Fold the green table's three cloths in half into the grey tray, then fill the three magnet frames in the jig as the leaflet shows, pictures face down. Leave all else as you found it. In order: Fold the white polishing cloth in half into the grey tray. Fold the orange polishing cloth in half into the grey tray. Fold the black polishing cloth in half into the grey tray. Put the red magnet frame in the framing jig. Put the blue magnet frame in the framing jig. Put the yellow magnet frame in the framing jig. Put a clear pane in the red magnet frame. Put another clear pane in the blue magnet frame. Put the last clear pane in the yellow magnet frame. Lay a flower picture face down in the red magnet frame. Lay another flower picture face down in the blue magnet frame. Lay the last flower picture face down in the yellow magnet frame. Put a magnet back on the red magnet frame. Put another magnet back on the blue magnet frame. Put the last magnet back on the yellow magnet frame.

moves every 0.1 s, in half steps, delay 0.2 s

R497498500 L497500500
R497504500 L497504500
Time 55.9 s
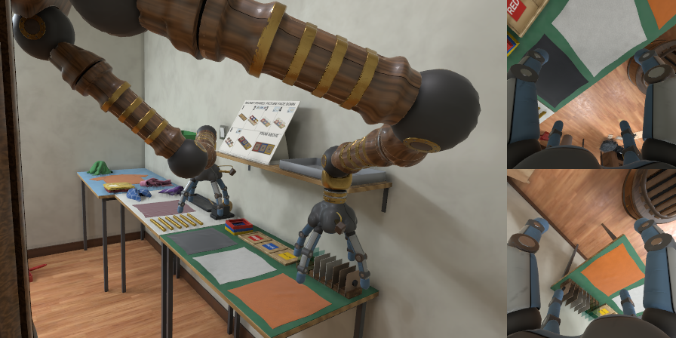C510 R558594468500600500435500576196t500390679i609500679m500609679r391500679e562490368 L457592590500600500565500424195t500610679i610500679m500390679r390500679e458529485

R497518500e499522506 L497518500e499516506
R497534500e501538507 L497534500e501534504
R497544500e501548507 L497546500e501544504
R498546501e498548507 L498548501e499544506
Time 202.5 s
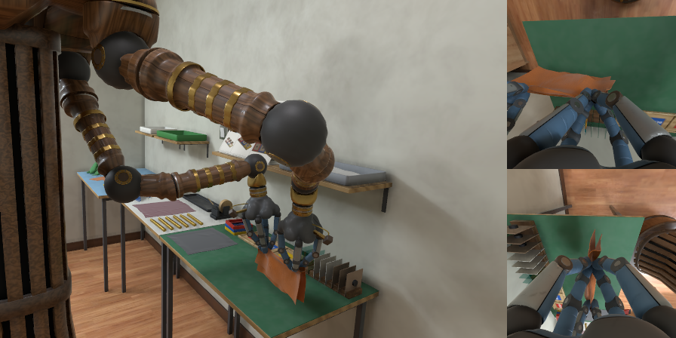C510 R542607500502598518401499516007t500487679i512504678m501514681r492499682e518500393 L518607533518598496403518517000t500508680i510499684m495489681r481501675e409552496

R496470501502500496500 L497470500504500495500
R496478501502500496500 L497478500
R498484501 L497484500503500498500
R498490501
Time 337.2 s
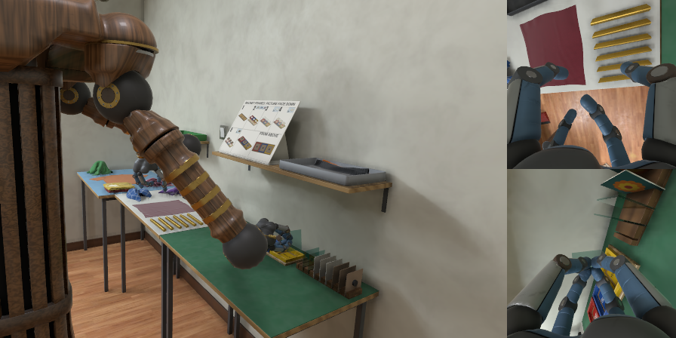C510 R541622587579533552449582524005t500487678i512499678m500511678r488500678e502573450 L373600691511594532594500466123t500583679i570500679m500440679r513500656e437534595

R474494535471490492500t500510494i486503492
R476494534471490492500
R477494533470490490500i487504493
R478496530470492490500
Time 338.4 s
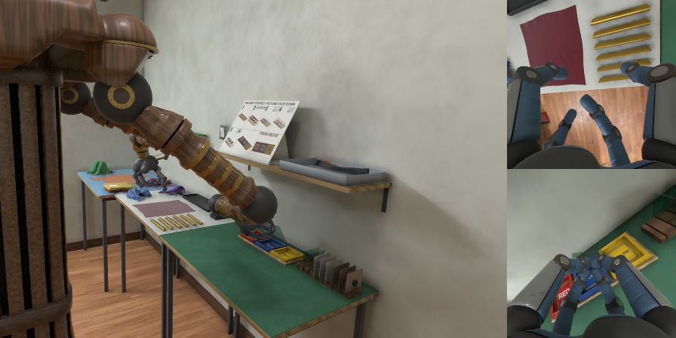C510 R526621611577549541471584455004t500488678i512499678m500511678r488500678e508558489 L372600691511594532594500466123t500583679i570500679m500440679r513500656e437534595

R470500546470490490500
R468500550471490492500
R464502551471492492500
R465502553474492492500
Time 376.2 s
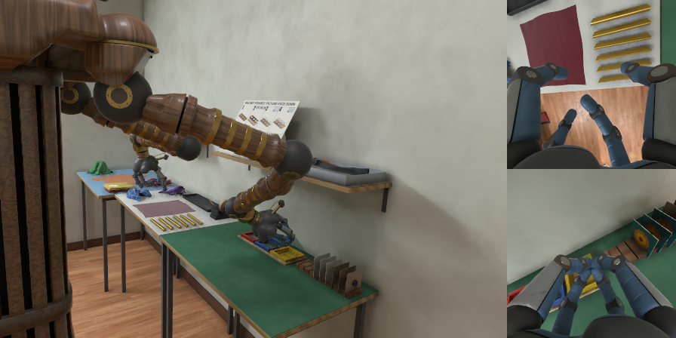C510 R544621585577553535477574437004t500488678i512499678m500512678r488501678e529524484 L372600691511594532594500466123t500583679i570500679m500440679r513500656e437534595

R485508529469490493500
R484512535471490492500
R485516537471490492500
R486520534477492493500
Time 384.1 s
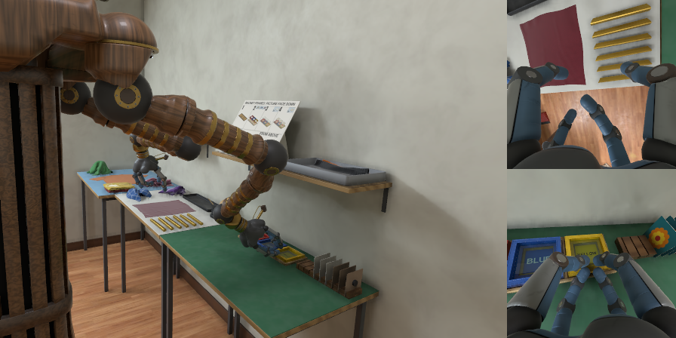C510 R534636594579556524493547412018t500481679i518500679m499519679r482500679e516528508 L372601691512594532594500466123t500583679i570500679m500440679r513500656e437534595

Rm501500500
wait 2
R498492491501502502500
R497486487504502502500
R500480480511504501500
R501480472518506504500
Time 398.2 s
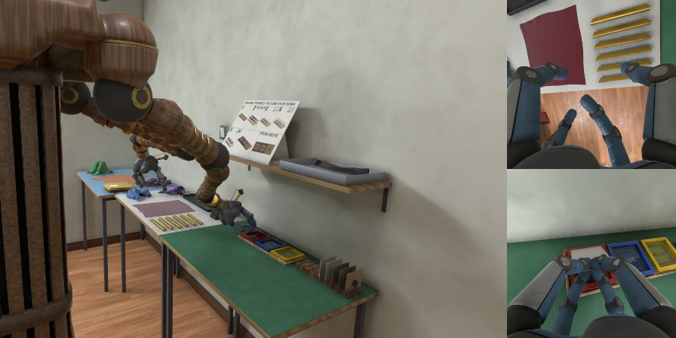C510 R507633647578557523491548412002t500489678i511499678m500511678r489500678e470535544 L372601691512594532594500466123t500583679i570500679m500440679r513500656e437534594

R499486496500502503500
R499486496499504506500
R499486496501504507500
R498488497501504507500
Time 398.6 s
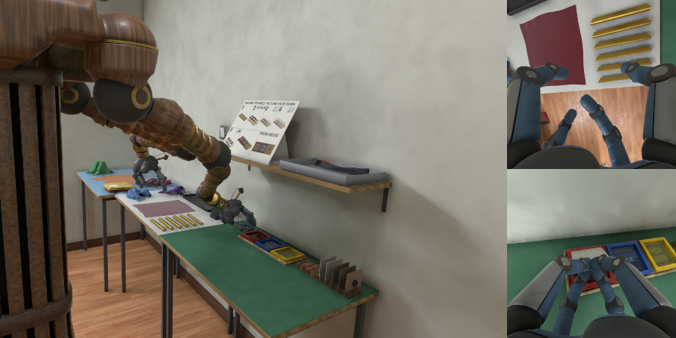C510 R507631647578559522489547412002t500489678i511499678m500511678r489500678e472534544 L372601691512594532594500466123t500583679i570500679m500440679r513500656e437534594

R498490497501504507500
R498492497501504507500
R499494496501504507500
R499496496501504507500
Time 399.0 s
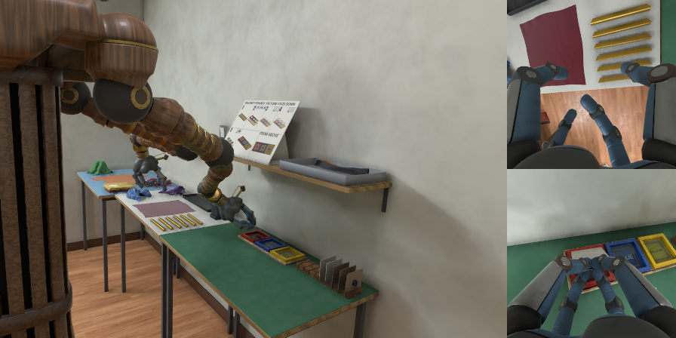C510 R506629647575563520484546413002t500489678i511499678m500511678r489500678e474532544 L372601691512594532594500466123t500583679i570500679m500440679r513500656e437534594

hold
R499498496500502503500
hold
hold
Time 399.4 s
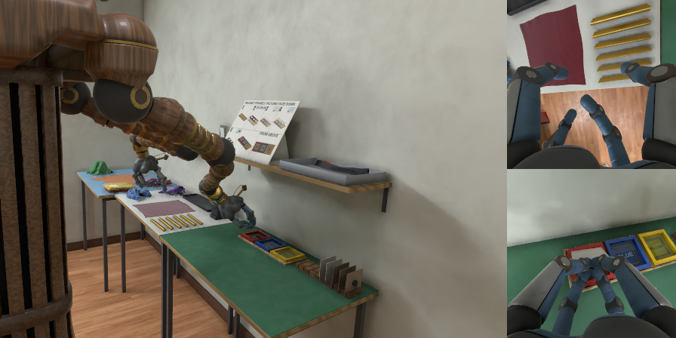C510 R506629646573566518480546413002t500489678i511499678m500511678r489500678e474531544 L372601691512594532594500466123t500583679i570500679m500440679r513500656e437534594

Ri487501493m503483490
hold
hold
R500498500
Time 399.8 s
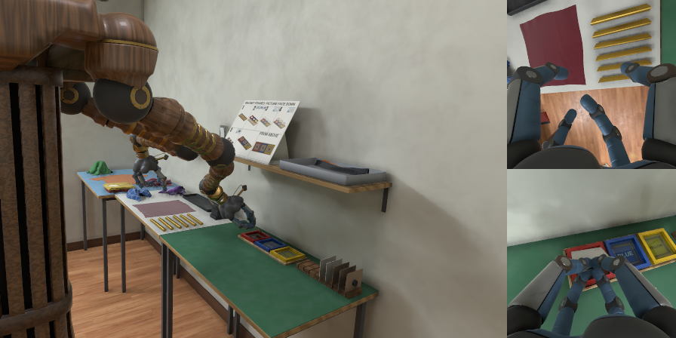C510 R506629646573566518480546413002t500489678i511499678m500511678r489500678e474531544 L372601691512594532594500466123t500583679i570500679m500440679r513500656e437534594

hold
R499500498
R499502498
R499502498
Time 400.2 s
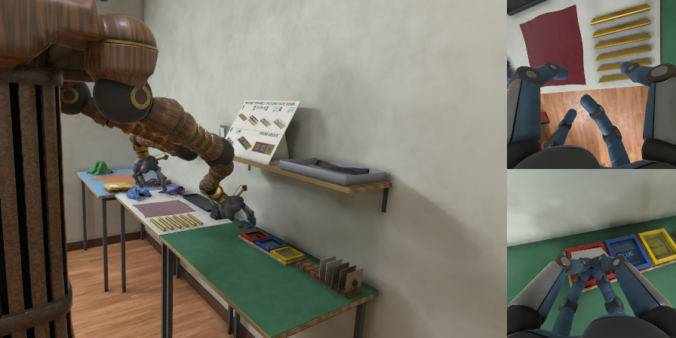C510 R506630647573566518480546413002t500489678i511499678m500510678r489500678e474532544 L372601691512594532594500466123t500583679i570500679m500440679r513500656e437534594

R500502497
R499502496
R498502497
R499500496
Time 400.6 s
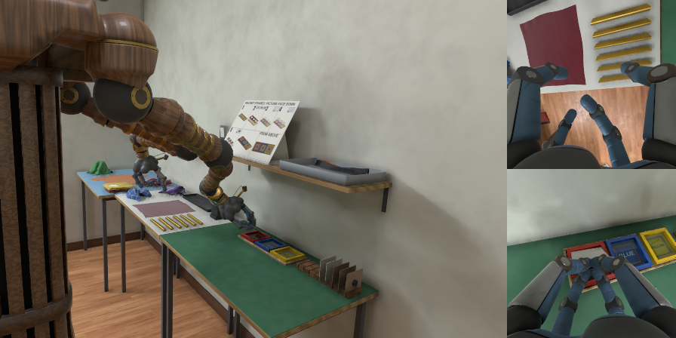C510 R506631647573566518480546413002t500489678i511499678m500510678r489500678e473533544 L372601691512594532594500466123t500583679i570500679m500440679r513500656e437534594

hold
hold
R501496494e494498505
R502498493e494498505
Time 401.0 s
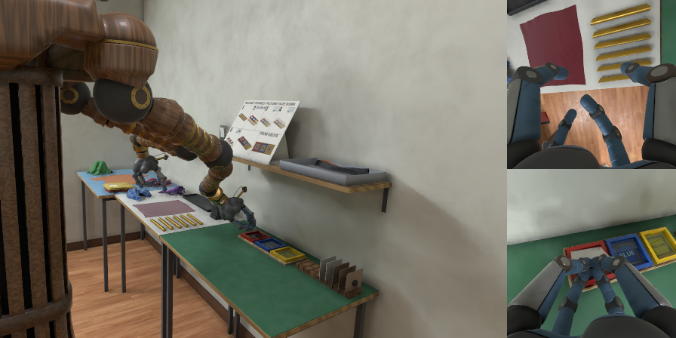C510 R506631647573566518480546413002t500489678i511499678m500511678r489500678e473533544 L372601691512594532594500466123t500583679i570500679m500440679r513500656e437534594

R501498494499498498500
R499500496498496497500
R500500497496496498500
R500500497496496498500
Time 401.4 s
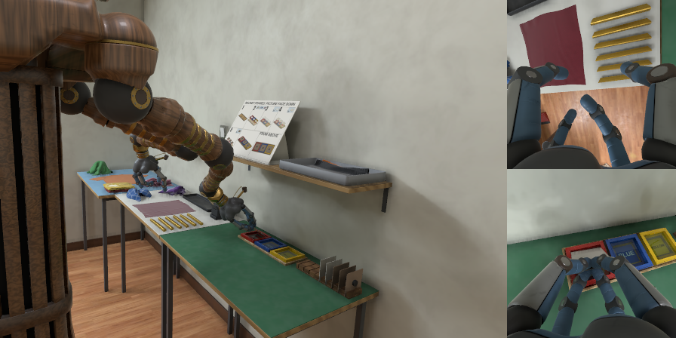C510 R506631646573566519482545413002t500489678i511499678m500510678r489500678e473532544 L372601691512594532594500466123t500583679i570500679m500440679r513500656e437534594

R500500497499496498500
R500502497499496498500
R503500498499496498500
R503500500
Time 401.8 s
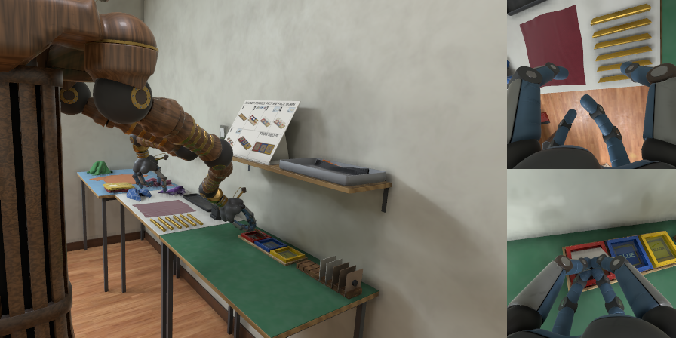C510 R506632646573565519485543411002t500489678i511499678m500510678r489500678e473532544 L372601691512594532594500466123t500583679i570500679m500440679r513500656e437534594

R504498499
hold
R500498497
hold
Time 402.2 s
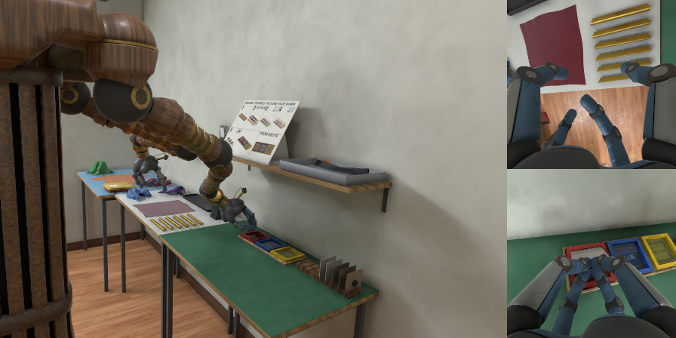C510 R507632647573565520486543411002t500489678i511499678m500510678r489500678e472533544 L372601691512594532594500466123t500583679i570500679m500440679r513500656e437534594

hold
hold
Rt500506496i493501496m501491495r507498496
Rt500499500i499500500m500499500r501500500
Ri501500500m500501500r499500500
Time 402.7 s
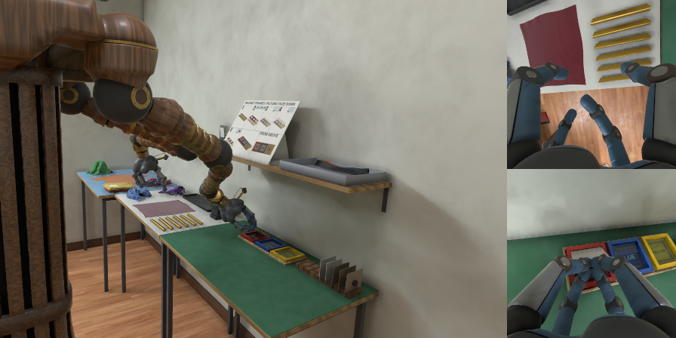C510 R507633647573565520486543411002t500489678i511499678m500511678r489500678e472533545 L372601691512594532594500466123t500583679i570500679m500440679r513500656e437534594

Rt500499500i502500500m500502500r499500500
Rt500499499i502501499m500502499r498500499
Rt500498499i503500499m500502499r498500499
Rt500496500i504500500m501504500r496500500
Rt500496500m501504500r496500500
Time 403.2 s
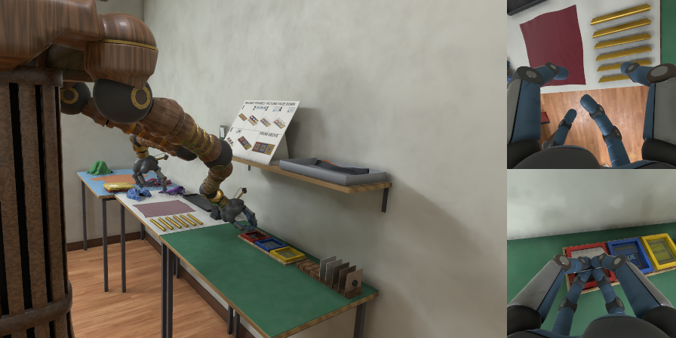C510 R507633647573565520486543411008t500486678i514499678m500513678r486500678e472533545 L372601691512594532594500466123t500583679i570500679m500440679r513500656e437534594

Rm500504500
Rt500499501i501501501
Ri501501501m500502501r499500501
Rm500501501
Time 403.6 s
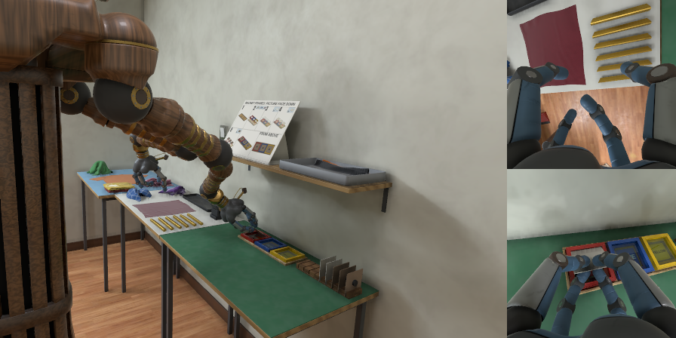C510 R507633647573565520486543411016t500482678i517499678m500517678r482500678e472533544 L372601691512594532594500466123t500583679i570500679m500440679r513500656e437534594

Rt500499500
R499496496
R496494495
R495494494
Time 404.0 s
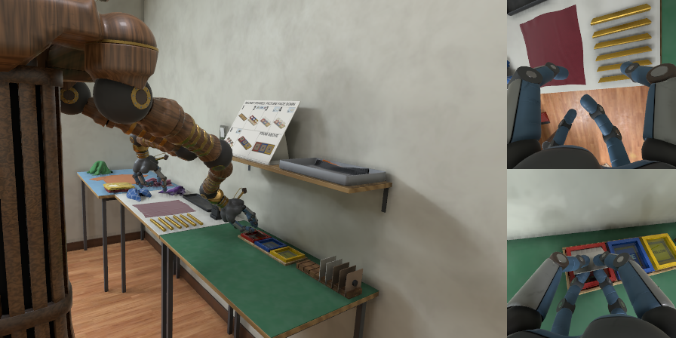C510 R507633647573565520486543411018t500482679i518500679m500519679r481500679e472533544 L372601691512594532594500466123t500583679i570500679m500440679r513500656e437534594

R494494492
R493492491
R493492491
R491496492
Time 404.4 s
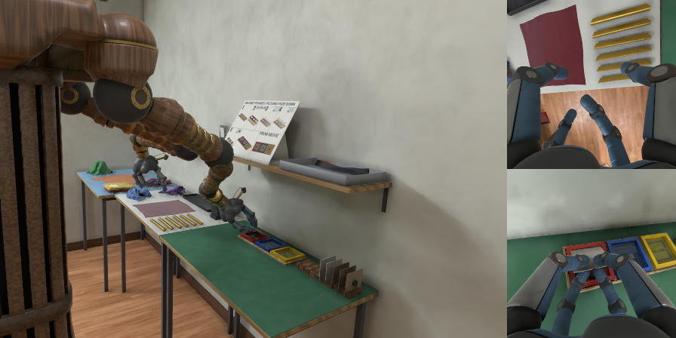C510 R506632646573565520486543411018t500481679i518500679m500519679r481500679e473532544 L372601691512594532594500466123t500583679i570500679m500440679r513500656e437534594

R491500492
R493504491
R495508491
R497508492
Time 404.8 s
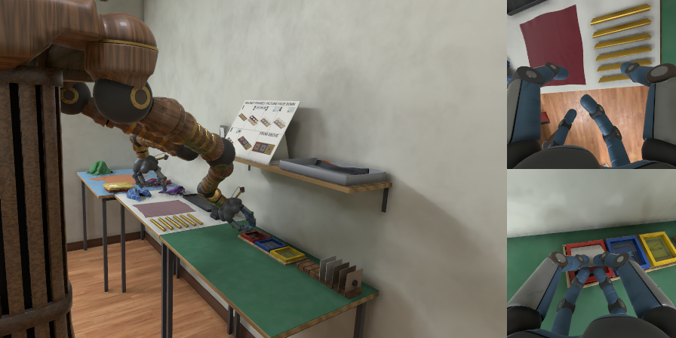C510 R504632645573565520486543411018t500481679i518500679m500519679r481500679e475532544 L372601691512594532594500466123t500583679i570500679m500440679r513500656e437534594

R496506495
R496506495
R496508495
R496508495
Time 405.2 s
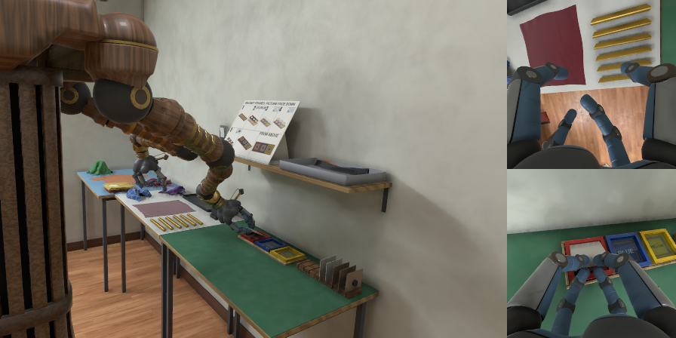C510 R503634644573565520486543411018t500481679i518500679m500519679r481500679e474533544 L372601691512594532594500466123t500583679i570500679m500440679r513500656e437534594

R495506494
R495506494
R494504492
R491500492
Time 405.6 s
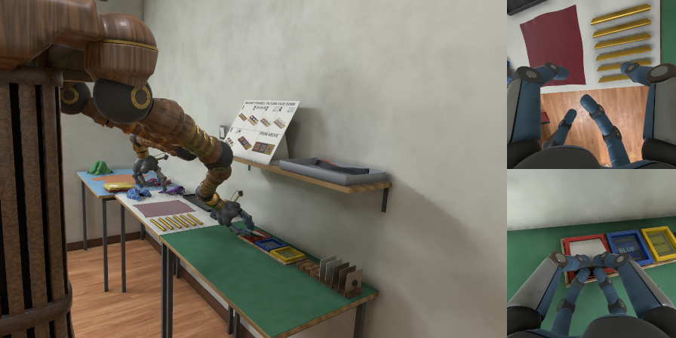C510 R503636644573565520486543411018t500481679i518500679m500519679r481500679e473535543 L372601691512594532594500466123t500583679i570500679m500440679r513500656e437534594

R491496492
R491496492
R494496492
hold
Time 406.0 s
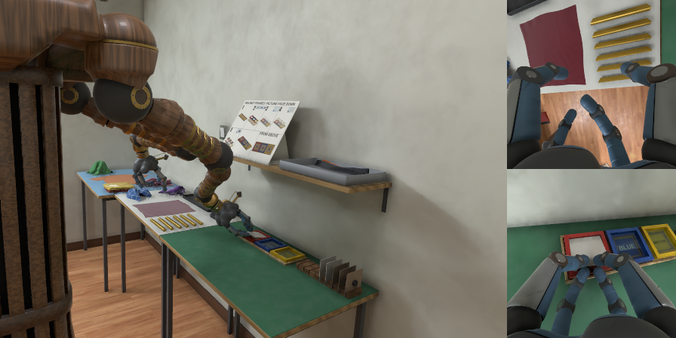C510 R501636643573565520486543411018t500481679i518500679m500519679r481500679e473535543 L372601691512594532594500466123t500583679i570500679m500440679r513500656e437534594

R499496496
hold
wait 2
R498492491
R499486483503500500500
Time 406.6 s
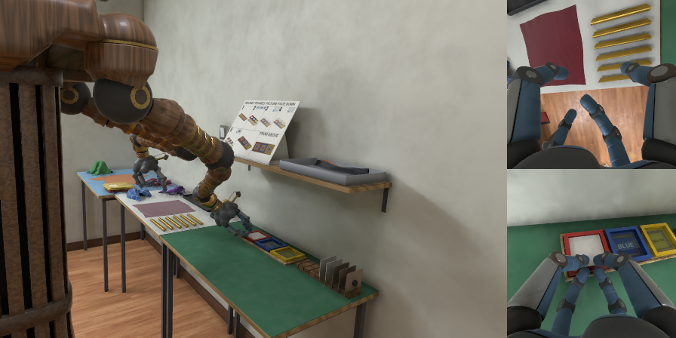C510 R500636642573565520486543411018t500481679i518500679m500519679r481500679e474534543 L372601691512594532594500466123t500583679i570500679m500440679r513500656e437534594

R508482471508504501500
R512480460514506502500e550484479
R520480451520508502500
R526484442522512503500
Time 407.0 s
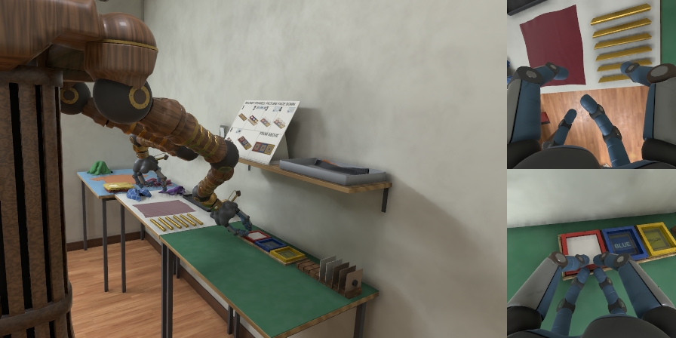C510 R501634638573564522484547413018t500481679i518500679m500519679r481500679e483531539 L372601691512594532594500466123t500583679i570500679m500440679r513500656e437534594

R531488438525512503500
R532490440526512505500
R533492441528514504500
R533494441528514504500
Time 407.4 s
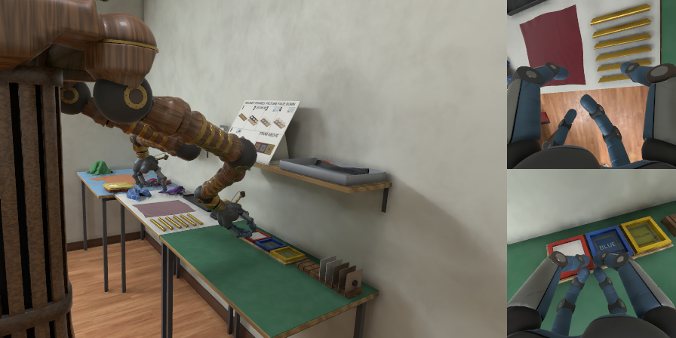C510 R507630626574562528477561424018t500481679i518500679m500519679r481500679e499530527 L372601691512594532594500466123t500583679i570500679m500440679r513500656e437534595

R533496441528512504500
R536496442528512504500
R536496442528514504500e539512442
R535498440528514504500e534512443
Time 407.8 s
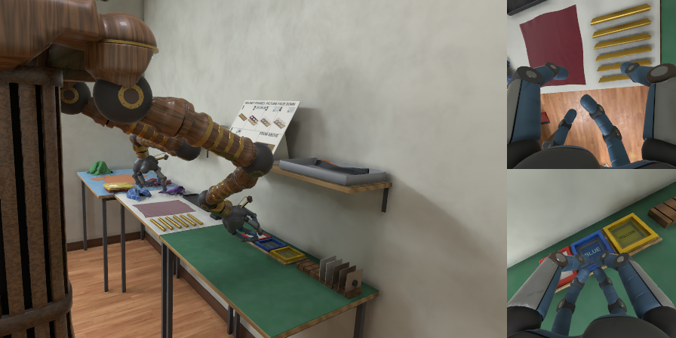C510 R514629614574558534468575442018t500481679i518500679m500519679r481500679e510533513 L372601691512594532594500466123t500583679i570500679m500440679r513500656e437534595

R533498441528512504500
R534498443527512502500
R536500442525512503500
R534502443525512503500
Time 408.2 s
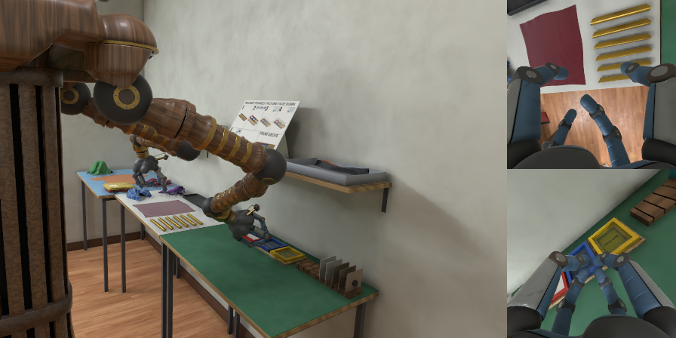C510 R521629603576554538461583460018t500481679i518500679m500519679r481500679e516535503 L372601691512594532594500466123t500583679i570500679m500440679r513500656e437534595

R533502441525512503500
R533502441525512503500
R536502442525510503500
R534504443525510503500
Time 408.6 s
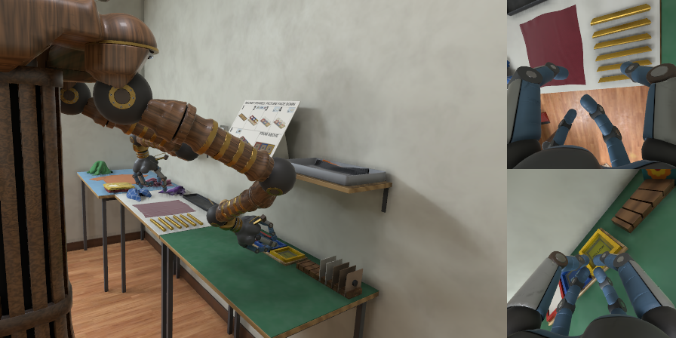C510 R530629589578547541455588484018t500481679i518500679m500519679r481500679e522540484 L372600691512594532594500466123t500583679i570500679m500440679r513500656e437534595

R534502443524512502500
R534504443524512502500e504512444
R534504446524510502500
R533506444524510502500
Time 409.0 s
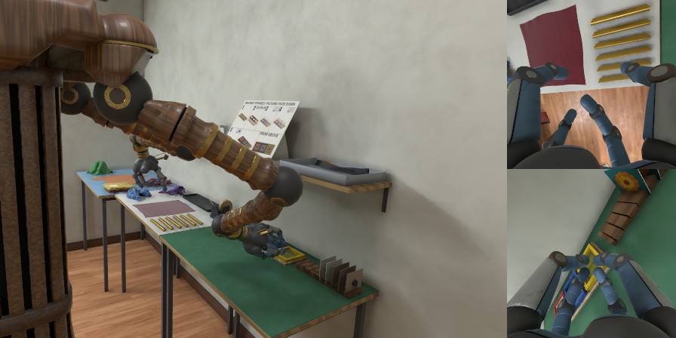C510 R537629578580542543453588502018t500481679i518500679m500519679r481500679e524543473 L372600691512594532594500466123t500583679i570500679m500440679r513500656e437534595

R534506443522510503500
R534504443522510503500
R535504445522510503500
R534506446522510503500
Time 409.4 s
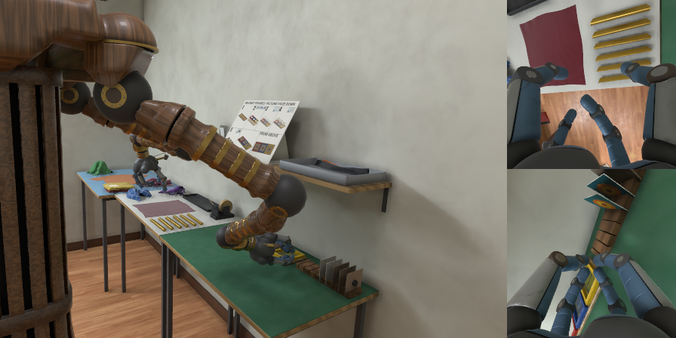C510 R545631565583536543451584523018t500481679i518500679m500519679r481500679e524546456 L372600691512594532594500466123t500583679i570500679m500440679r513500656e437534595

R534506446522510503500
R534506446524510502500
R535506445522510503500e492508453
R535506447521510504500e494504459
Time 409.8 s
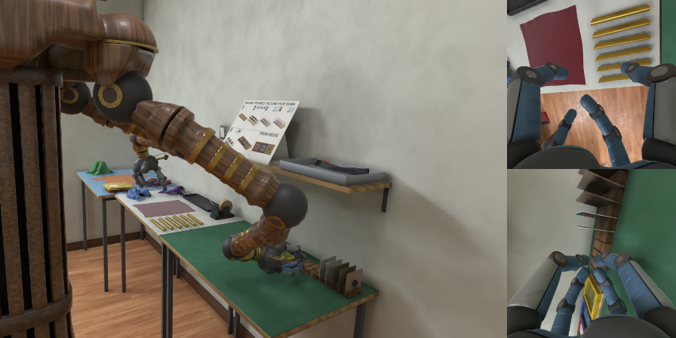C510 R553632553585530543452577541018t500481679i518500679m500519679r481500679e522549443 L372600691512594532594500466123t500583679i570500679m500440679r513500656e437534595

R537506466517508502500
R536508485510504500500
R529506498504502499500
R518502507
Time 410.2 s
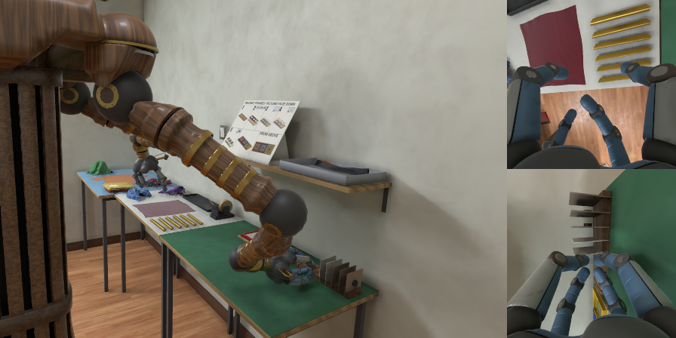C510 R561634544587526541453570554018t500481679i518500679m500519679r481500679e521549437 L372600691512594532594500466123t500583679i570500679m500440679r513500656e437534595

R513498510
R513498510
R512498509
R511498507
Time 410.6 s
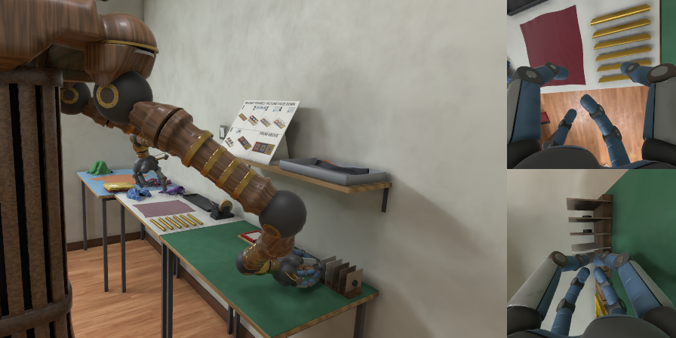C510 R567635545588525541454569556018t500481679i518500679m500519679r481500679e521550438 L372600691511594532594500466123t500583679i570500679m500440679r513500656e437534595

R511498507
R511498507
R508498507
R504496505
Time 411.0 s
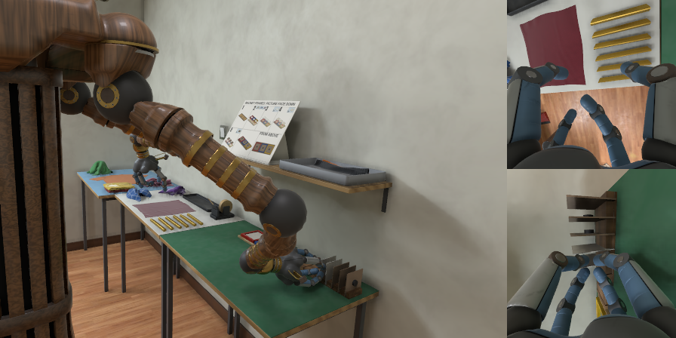C510 R569635547588525541454569556018t500481679i518500679m500519679r481500679e521550439 L372600691511594532594500466123t500583679i570500679m500440679r513500656e437534595

R502496503
R501498502
hold
hold
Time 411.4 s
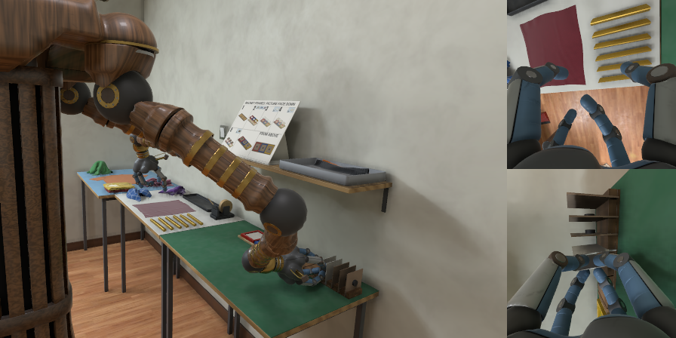C510 R571634548588525541454569556018t500481679i518500679m500519679r481500679e522549440 L372600691511594532594500466123t500583679i570500679m500440679r513500656e437534595

hold
hold
hold
R497498502
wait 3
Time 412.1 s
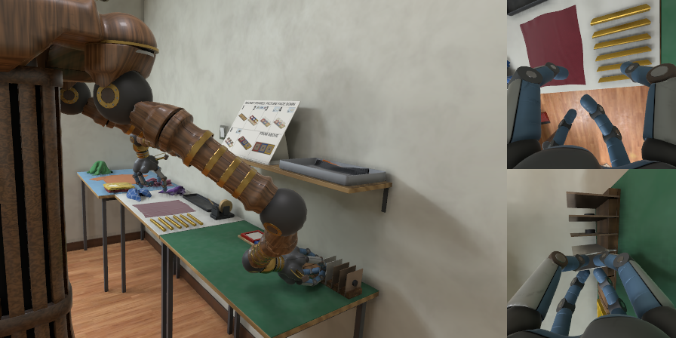C510 R571635548587525541454569556018t500481679i518500679m500519679r481500679e522550440 L372600691511594532594500466123t500583679i570500679m500440679r513500656e437534595

R499498498501498502500t500505500i494500500m500495500r505500500
Re493508488
R500498497500494500500t500505500i494500499m500494500r505500500e490512480
R498500497500492500500t500505500i493500499m500494499r506500499e491508479
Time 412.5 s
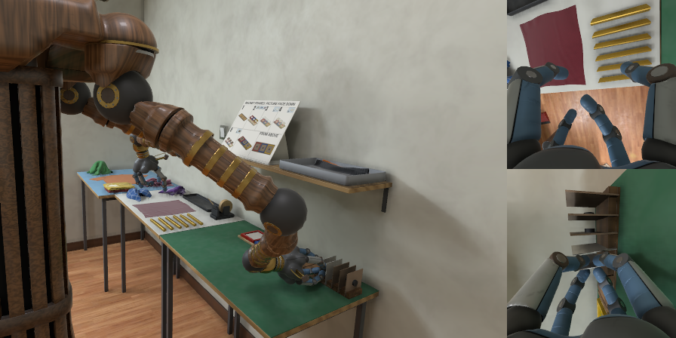C510 R571635548587526542453568556012t500484679i515500680m500516679r484500679e521550439 L372600691511594532594500466123t500583679i570500679m500440679r513500656e437534595

R500498497500490500500t500505500i499501499m500494499r504500499e494504479
R499496498500488500500t500502500i498501499m500498499r502500499e496502478
R500496497502488499500t500504497i491501495m500492496r508499496e494502479
R499498498502490499500t500508494i484500491m500486491r515499491e494504482
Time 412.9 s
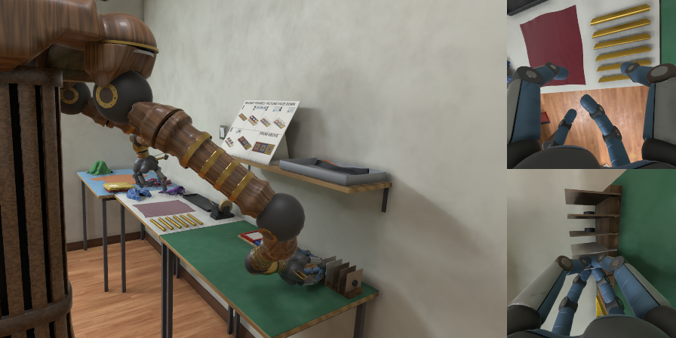C510 R571635548584526547449568553005t500488680i513500680m500513680r487501680e520551435 L372600691511594532594500466123t500583679i570500679m500440679r513500656e437534595

R499498498500494500500t500511492i480500488m500481488r519499488
R499498498500496500500m500483489
Rr516500490
hold
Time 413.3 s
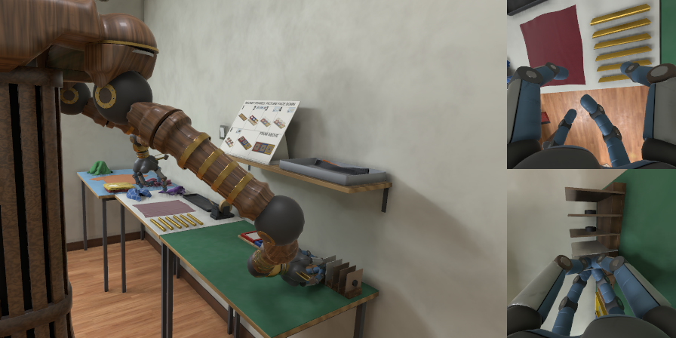C510 R571635548581526552446568550003t500489678i511499679m500511678r489500678e519551430 L372600691511594532594500466123t500583679i570500679m500440679r513500656e437534595

hold
R497488500
R496476498
R493462498
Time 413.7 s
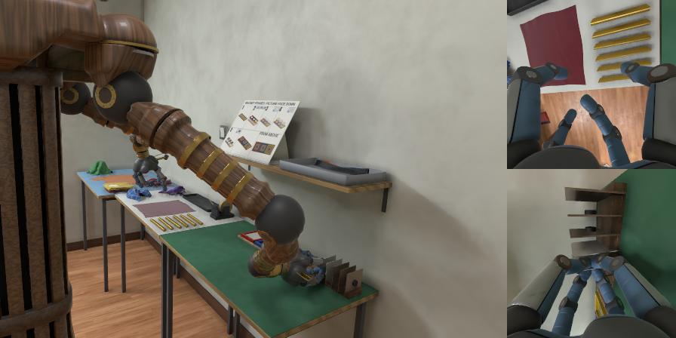C510 R571634548581526553446568550002t500489678i511499679m500511678r489500678e519550430 L373600691511594532594500466123t500583679i570500679m500440679r513500656e437534595

R487454503499498498500
R474456522492496496500
R462464542485496497500
R453474554479494496500
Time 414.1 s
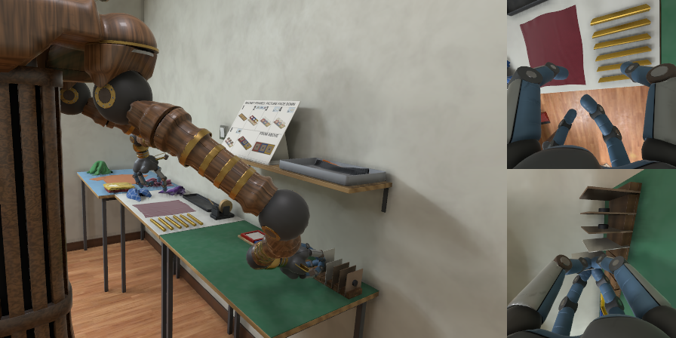C510 R568625550580526553446570547003t500489678i511499679m500511678r489500678e522546428 L372600691511594532594500466123t500583679i570500679m500440679r513500656e437534595

R453482557477492493500
R456488554474490492500
R461490551471490492500
R466490547470490490500
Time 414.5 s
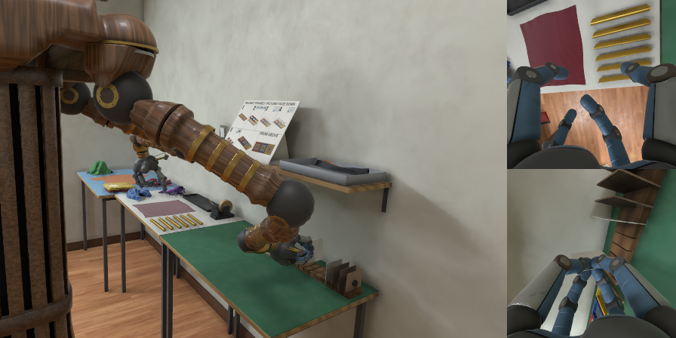C510 R558622562579532553447579530003t500489678i511499679m500511678r489500678e526542440 L372600691511594532594500466123t500583679i570500679m500440679r513500656e437534595

R467492543469490493500e516470573
R471494540469490493500e515468572
R474494538469490493500e511470570
R474494535469490493500
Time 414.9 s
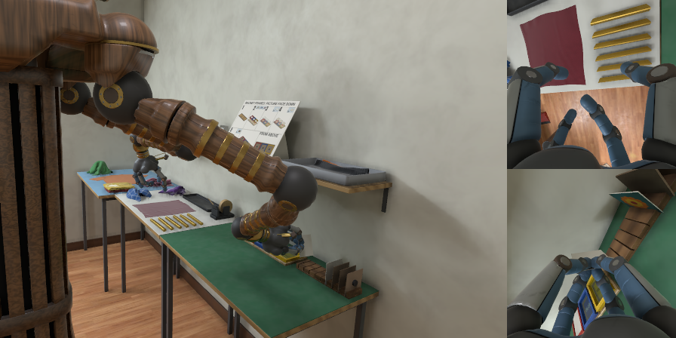C510 R552621570577539551450586510003t500489678i511499679m500511678r489500678e529538451 L372600691511594532594500466123t500583679i570500679m500440679r513500656e437534595

R476492534471492492500
R476496534471490492500
R477496536469490493500
R475496537469490493500
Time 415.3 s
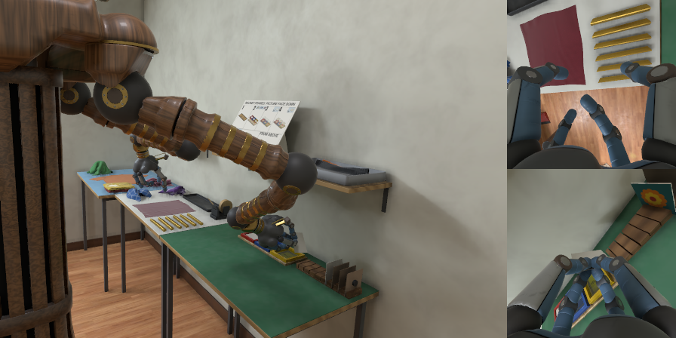C510 R547620578576545547456589486003t500489678i511499679m500511678r489500678e531531465 L372600691511594532594500466123t500583679i570500679m500440679r513500656e437534595

R474496538469490493500
R475498540469490493500
R475498542471492492500
R473498544471492492500
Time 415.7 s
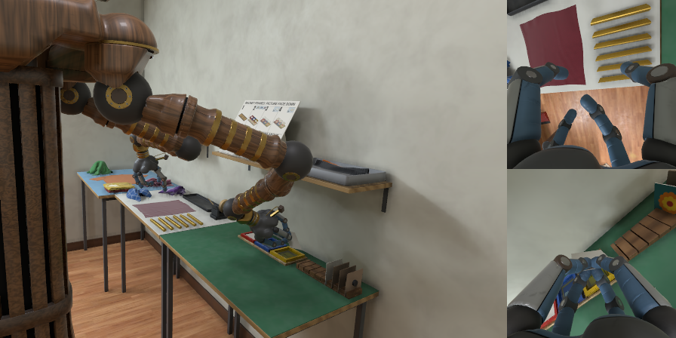C510 R541620588575552541464584459003t500489678i511499679m500511678r489500678e529524484 L372600691511594532594500466123t500583679i570500679m500440679r513500656e437534595

R470500546469490493500
R469502552469490493500
R469504555469490493500
R466506557471490492500m501484490
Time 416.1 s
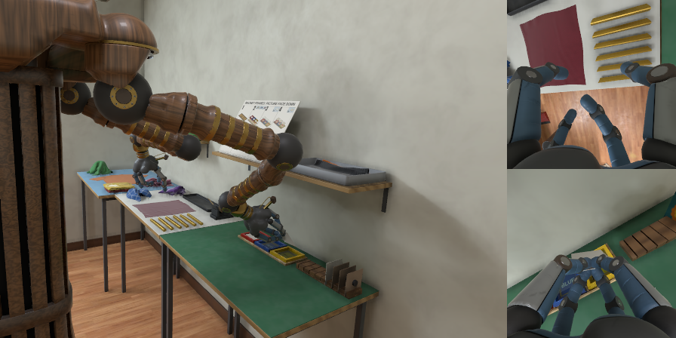C510 R535621599576556534473574439003t500489678i511499679m500511678r489500678e523521501 L372600691511594532594500466123t500583679i570500679m500440679r513500656e437534595

R464508561471490492500e445496586
R465512563472492494500
R467514561475492494500
R471520550482494496500
